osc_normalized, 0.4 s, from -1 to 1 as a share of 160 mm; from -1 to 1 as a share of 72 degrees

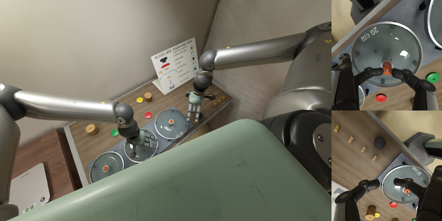R 392 -319 156, 1 0 -100, -87 50 0, 28, tips 0 -24 128, 23 102 129, 0 22 131, -23 100 131. L 323 47 91, 0 0 -100, 42 91 0, 16, tips 0 19 129, 23 -87 141, 0 -14 131, -23 -89 140. Base. Camera 115 -27 734, 47 -20 -86, -38 -92 0

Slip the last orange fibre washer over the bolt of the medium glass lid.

[0.000, 0.000, 0.000, 0.000, 0.000, 0.000, 0.55, 0.000, 0.000, 0.000, 0.000, 0.000, 0.000, 0.000, 0.000, 0.000, 0.000, 0.000, 0.000, 0.000, 0.002, -0.080, 0.000, 0.000, 0.000, 0.98, 0.000, 0.000, 0.000, 0.000, 0.000, 0.000, 0.000, 0.000, 0.000, 0.000, 0.000, 0.000, 0.000, 0.000, 0.000]
